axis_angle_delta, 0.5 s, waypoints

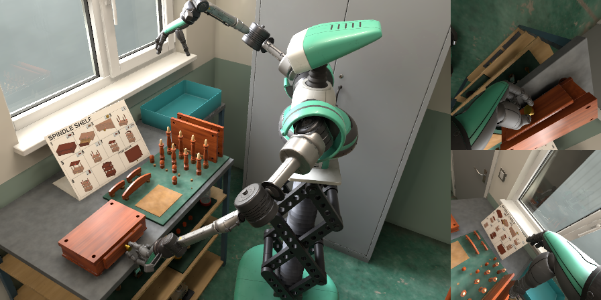R 555 -168 571, 0 0 -100, 100 0 0, 96, tips 15 -12 123, 21 106 124, 4 106 125, -13 107 122, -28 104 102. L 588 383 50, 92 -38 -7, 7 -2 100, 4, tips 8 -33 125, 27 -59 126, 6 -45 79, -10 -40 70, -21 -39 62. Base. Camera 164 1240 1112, 10 -82 -57, -99 -14 3

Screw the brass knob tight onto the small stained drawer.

right position: 0.1 0.0 0.0
left position: 0.1 -0.1 -0.1; rotation: 0.65 0.48 -0.59 0.2; gripper: 1.1; thumb: -0.3 0.5 -0.2; index: 0.0 -0.7 0.0; middle: 0.0 0.0 0.0; ring: 0.0 0.0 0.0; little: 0.0 0.0 0.0
base: 0.0 0.0 0.0
